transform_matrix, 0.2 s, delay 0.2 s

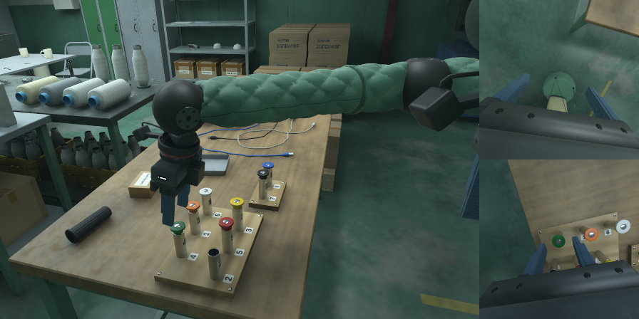R 1052 -18 127, 18 0 -98, 0 -100 0, 50. L 625 147 280, 0 0 -100, 0 -100 0, 110. Camera 776 435 497, 27 -85 -46, -96 -29 -3
right matrix: 0.985 -0.001 0.175 1.052 0.000 -1.000 -0.001 -0.018 0.175 0.001 -0.985 0.127; gripper: 0.050
left matrix: 1.000 0.001 -0.002 0.625 0.001 -1.000 0.001 0.147 -0.002 -0.001 -1.000 0.280; gripper: 0.110

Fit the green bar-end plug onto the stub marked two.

right matrix: 0.985 0.000 0.175 1.052 0.000 -1.000 -0.001 -0.016 0.175 0.001 -0.985 0.118; gripper: 0.044
left matrix: 1.000 0.001 -0.001 0.625 0.001 -1.000 0.002 0.147 -0.001 -0.002 -1.000 0.280
